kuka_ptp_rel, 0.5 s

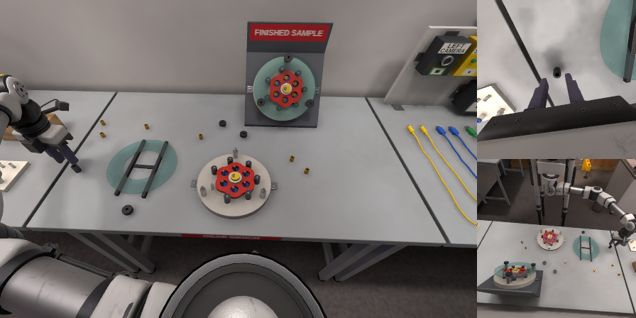R joints -84 93 88 61 88 93 29, 628 528 59, 0 0 -100, -10 -100 0, 34. Torso joints 622. Base. Head 3 50. Camera 247 4 549, 64 3 -77, 5 -100 0

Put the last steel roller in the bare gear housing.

PTP_REL {A1 -0.03, A2 -1.43, A3 0.89, A4 0.43, A5 0.82, A6 -1.48, A7 -0.33}
